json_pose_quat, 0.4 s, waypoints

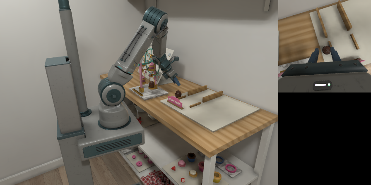R 547 241 974, 55 -3 -83, -5 -100 0, 40. Base. Camera -108 -881 1464, 30 87 -39, 94 -35 -5
{"arm": {"position": [0.547, 0.241, 0.974], "rotation": [0.008, 0.957, -0.022, 0.288], "gripper": 0.040}, "base": [0.000, 0.000, 0.000]}

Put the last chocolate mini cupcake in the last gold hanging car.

{"arm": {"position": [0.530, 0.232, 0.967], "rotation": [-0.033, 0.963, 0.072, 0.257], "gripper": 0.058}}
